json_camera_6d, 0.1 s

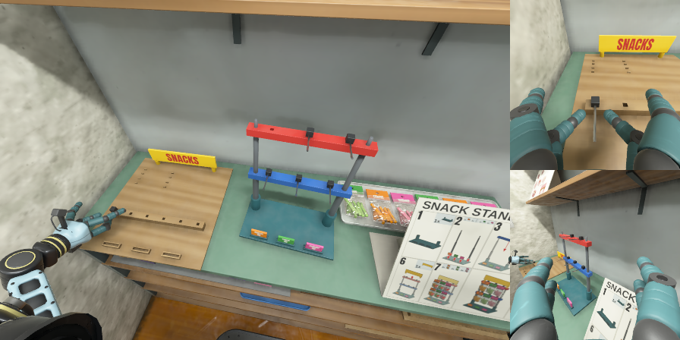R 421 90 296, -53 -59 61, 85 -39 35, 112, tips 19 -66 131, 19 66 131, -19 66 131, -19 -66 131. L -490 136 668, 14 -40 91, 99 12 -10, 112, tips 19 75 127, 19 -75 127, -19 -21 132, -19 21 132. Base. Head 10 48. Camera 661, 0 -67 -74
{"right": {"position": [0.421, 0.090, 0.296], "rotation": [-0.030, -0.702, -0.712, 0.848, -0.395, 0.353], "gripper": 0.112, "thumb": [0.019, -0.066, 0.131], "index": [0.019, 0.066, 0.131], "middle": [-0.019, 0.066, 0.131], "ring": [-0.019, -0.066, 0.131]}, "left": {"position": [-0.490, 0.136, 0.668], "rotation": [0.066, -0.911, -0.408, 0.988, 0.116, -0.100], "gripper": 0.112, "thumb": [0.019, 0.075, 0.127], "index": [0.019, -0.075, 0.127], "middle": [-0.019, -0.021, 0.132], "ring": [-0.019, 0.021, 0.132]}, "base": [0.000, 0.000, 0.000], "head": [0.174, 0.837]}

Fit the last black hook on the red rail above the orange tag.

{"right": {"position": [0.421, 0.090, 0.296], "rotation": [-0.030, -0.701, -0.712, 0.848, -0.395, 0.353], "gripper": 0.112, "thumb": [0.019, -0.066, 0.131], "index": [0.019, 0.066, 0.131], "middle": [-0.019, 0.066, 0.131], "ring": [-0.019, -0.066, 0.131]}, "left": {"position": [-0.488, 0.137, 0.670], "rotation": [0.066, -0.913, -0.402, 0.989, 0.112, -0.093], "gripper": 0.112, "thumb": [0.019, 0.075, 0.127], "index": [0.019, -0.075, 0.126], "middle": [-0.019, -0.021, 0.131], "ring": [-0.019, 0.021, 0.131]}, "base": [0.000, 0.000, 0.000], "head": [0.175, 0.837]}
